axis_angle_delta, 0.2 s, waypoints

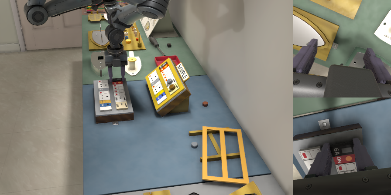R 246 -39 57, 0 0 -100, 100 -6 0, 43. L 293 357 151, 10 14 -99, 14 -98 -12, 94. Base. Camera 80 -1340 789, 19 82 -54, 97 -23 0

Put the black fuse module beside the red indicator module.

right position: -0.1 -0.2 -1.0; gripper: 3.1
left position: 0.0 0.0 0.0
base: 0.0 0.0 0.0
